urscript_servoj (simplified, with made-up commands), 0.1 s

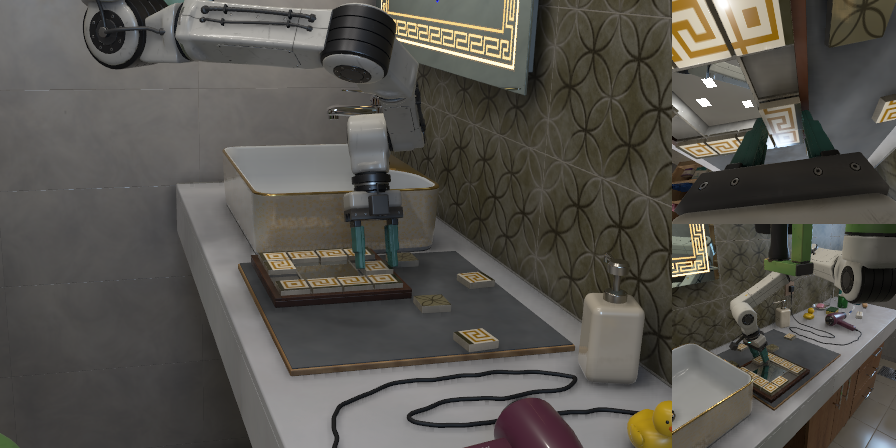R joints 33 93 -121 102 -103 76 -23, 740 19 853, 4 -33 -94, 99 10 0, 49. Torso joints 449. Base. Camera 421 -1474 1349, 16 95 -27, 99 -15 3
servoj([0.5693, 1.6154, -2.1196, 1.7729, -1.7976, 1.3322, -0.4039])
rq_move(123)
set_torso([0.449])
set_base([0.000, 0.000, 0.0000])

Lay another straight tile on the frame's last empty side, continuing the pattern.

servoj([0.5646, 1.6037, -2.1285, 1.7643, -1.8088, 1.3244, -0.4007])
rq_move(149)
set_base([0.000, 0.000, -0.0001])
